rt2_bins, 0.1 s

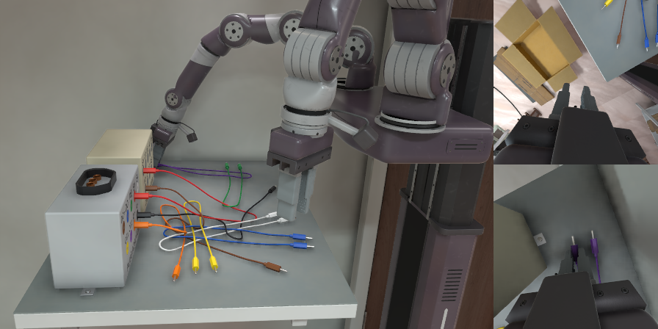R 609 -372 35, 35 -9 -93, -23 -97 0, 12. L 326 395 238, 4 -4 -100, -71 -70 0, 25. Base. Camera 464 989 524, -10 -93 -34, -99 10 4

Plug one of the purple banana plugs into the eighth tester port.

0 123 130 141 128 128 128 255 128 128 128 128 128 128 188 128 128 128
